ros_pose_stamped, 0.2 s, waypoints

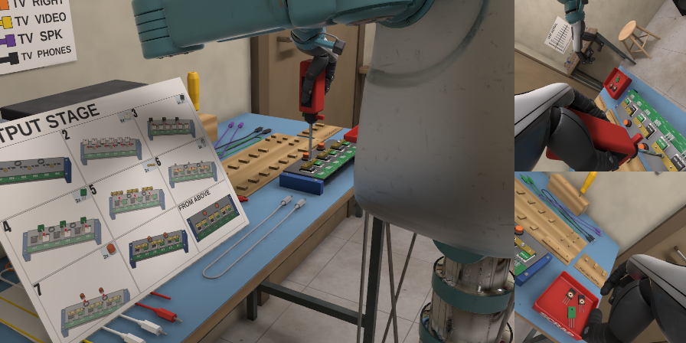R 482 -356 156, 0 0 -100, 94 35 0, 14, tips 17 27 106, 17 68 107, 6 43 74. L 424 -28 202, 23 0 -97, -37 93 -8, 35, tips 8 -13 124, 23 -62 126, 4 -64 127. Base. Camera -370 697 453, 75 -54 -37, -59 -81 -1
right_pose: {position: {x: 0.4816, y: -0.3555, z: 0.1563}, orientation: {x: 0.572, y: 0.820, z: 0.000, w: 0.001}}
right_gripper: {position: 0.0138}
right_thumb: {thumb_x: 0.0169, thumb_y: 0.0268, thumb_z: 0.1062}
right_index: {index_x: 0.0172, index_y: 0.0679, index_z: 0.1072}
right_middle: {middle_x: 0.0061, middle_y: 0.0435, middle_z: 0.0741}
left_pose: {position: {x: 0.4241, y: -0.0284, z: 0.2017}, orientation: {x: -0.191, y: 0.975, z: -0.020, w: 0.114}}
left_gripper: {position: 0.0349}
left_thumb: {thumb_x: 0.0084, thumb_y: -0.0127, thumb_z: 0.1239}
left_index: {index_x: 0.0228, index_y: -0.0615, index_z: 0.1261}
left_middle: {middle_x: 0.0038, middle_y: -0.0637, middle_z: 0.1265}
base: {forward: 0.0000, left: 0.0000, turn_left: 0.000}

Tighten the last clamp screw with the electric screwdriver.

right_pose: {position: {x: 0.4820, y: -0.3548, z: 0.1556}, orientation: {x: 0.572, y: 0.820, z: 0.000, w: -0.001}}
right_gripper: {position: 0.0137}
right_thumb: {thumb_x: 0.0170, thumb_y: 0.0266, thumb_z: 0.1063}
right_index: {index_x: 0.0168, index_y: 0.0680, index_z: 0.1072}
right_middle: {middle_x: 0.0063, middle_y: 0.0434, middle_z: 0.0737}
left_pose: {position: {x: 0.4241, y: -0.0284, z: 0.1967}, orientation: {x: -0.191, y: 0.975, z: -0.019, w: 0.113}}
left_gripper: {position: 0.0201}
left_thumb: {thumb_x: 0.0182, thumb_y: -0.0600, thumb_z: 0.1088}
left_index: {index_x: 0.0193, index_y: -0.0315, index_z: 0.1113}
left_middle: {middle_x: 0.0048, middle_y: -0.0459, middle_z: 0.1185}
base: {forward: 0.0003, left: -0.0007, turn_left: 0.000}
